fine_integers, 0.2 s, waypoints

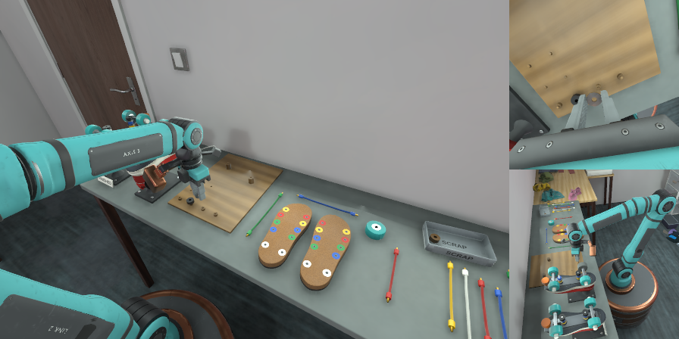R 412 -37 873, 0 0 -100, -40 -92 1, 26. Camera -88 -463 1413, 74 33 -59, 37 -93 -5
41248,-3719,87284,30691,-6459,-27,2567

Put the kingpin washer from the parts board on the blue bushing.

43637,-572,92458,30879,-5728,-42,0
